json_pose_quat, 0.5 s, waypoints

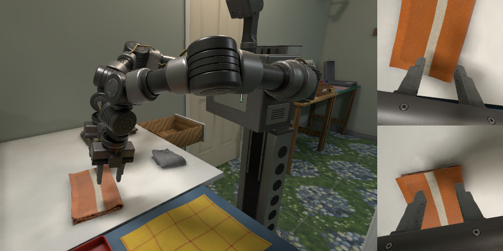R 644 -120 872, 18 -10 -98, -98 -4 -18, 45. L 638 83 874, 18 -23 -96, -98 -3 -18, 45. Base. Camera 686 685 1235, -45 -83 -33, -88 47 0
{"right": {"position": [0.644, -0.120, 0.872], "rotation": [0.028, -0.713, 0.693, -0.102], "gripper": 0.045}, "left": {"position": [0.638, 0.083, 0.874], "rotation": [0.018, 0.703, -0.695, 0.148], "gripper": 0.045}, "base": [0.000, 0.000, 0.000]}

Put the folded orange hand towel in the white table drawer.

{"right": {"position": [0.617, -0.118, 0.865], "rotation": [0.003, -0.712, 0.695, -0.100]}, "left": {"position": [0.610, 0.073, 0.869], "rotation": [0.059, 0.702, -0.692, 0.159]}, "base": [0.000, 0.000, 0.001]}
